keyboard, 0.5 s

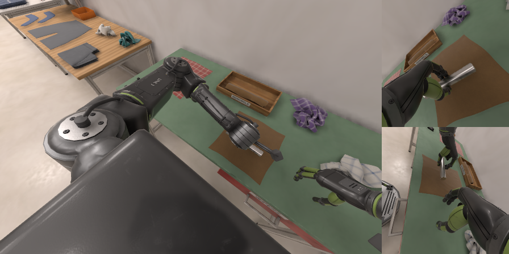R 393 474 51, 0 100 1, -37 0 93, 56, tips 15 11 124, 24 82 125, 6 82 125, -10 40 66, -22 39 60. L 227 512 240, 0 100 0, -64 0 -77, 20, tips 15 -32 124, 23 -67 125, 6 -68 125, -10 -43 56, -22 -42 51. Base. Head 40 58. Camera 1428, 0 85 53, 100 0 0

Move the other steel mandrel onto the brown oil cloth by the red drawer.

R> d2 f1 s1 x1 L> d2 s1 x15
